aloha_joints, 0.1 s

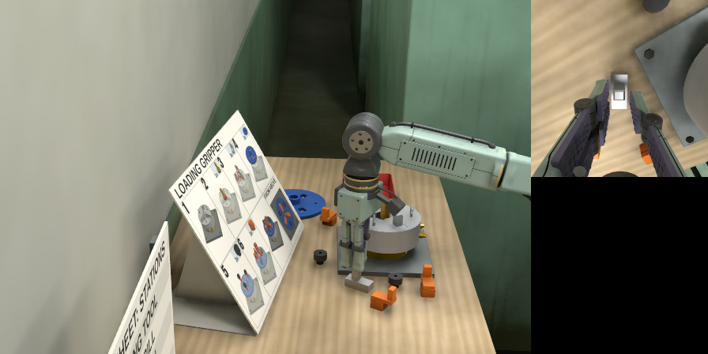R joints -89 105 83 80 -104 -99 20, 611 426 927, 0 0 -100, -21 -98 0, 23. Torso joints 586. Base. Camera 289 1679 1656, 34 -85 -40, -93 -38 0
[-1.561, 1.840, 1.446, 1.390, -1.818, -1.736, 0.347, 0.19, 0.586, 0.000, 0.000, 0.000]

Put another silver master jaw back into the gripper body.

[-1.563, 1.834, 1.448, 1.397, -1.812, -1.731, 0.345, 0.19, 0.586, 0.000, 0.000, 0.000]
